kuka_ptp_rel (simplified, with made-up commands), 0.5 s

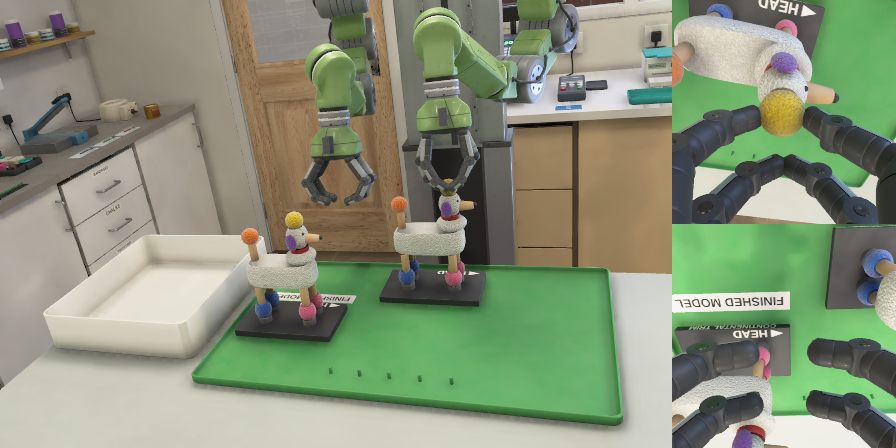R joints -11 -40 81 77 127 136 49, 443 -140 196, 21 0 -98, 1 100 0, 27, tips 18 -21 131, 18 22 131, -18 21 131, -18 -21 130. L joints -23 -31 85 70 54 -149 0, 449 71 237, 21 3 -98, -16 99 0, 23, tips 19 18 146, 18 -21 146, -18 -5 145, -18 5 145. Torso joints 833. Base. Camera 1502 264 647, -85 -34 -40, -31 94 -15

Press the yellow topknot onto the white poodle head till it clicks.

R: PTP_REL {A1 0.06, A2 0.40, A3 -0.05, A4 -0.43, A5 0.02, A6 0.01, A7 -0.06}
R: GRIP(27.0)
L: PTP_REL {A1 0.23, A2 0.91, A3 -3.10, A4 1.12, A5 -1.76, A6 2.32, A7 -1.95}
L: GRIP(6.5)
L: SET_thumb({thumb_x 0.0, thumb_y -23.3, thumb_z -19.2})
L: SET_index({index_x 0.0, index_y 30.1, index_z -31.2})
L: SET_middle({middle_x 0.0, middle_y 26.4, middle_z -34.3})
L: SET_ring({ring_x 0.0, ring_y -26.5, ring_z -34.4})
